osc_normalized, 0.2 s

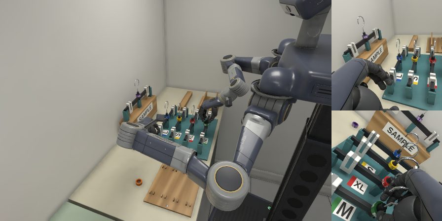R 354 -1 114, 8 1 -100, 98 20 8, 17, tips 15 31 124, 21 63 125, 4 61 125, -13 58 122, -28 59 109. L 452 308 192, -18 -52 -83, -74 63 -23, 38, tips 15 -20 124, 24 -73 125, 6 -73 126, -10 -40 66, -22 -39 59. Base. Camera 66 819 698, 47 -71 -52, -84 -53 -3

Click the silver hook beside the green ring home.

[0.008, -0.031, 0.107, 0.000, 0.000, 0.000, 0.33, -0.001, 0.011, 0.006, 0.000, 0.000, 0.000, 0.000, 0.000, 0.000, 0.000, 0.004, 0.000, 0.000, 0.000, 0.000, 0.000, 0.000, 0.000, 0.000, 0.000, 0.000, 0.21, 0.000, 0.000, 0.000, 0.000, 0.000, 0.000, 0.000, 0.000, 0.000, 0.000, 0.000, 0.000, 0.000, 0.000, 0.000, 0.000, 0.000, 0.000]
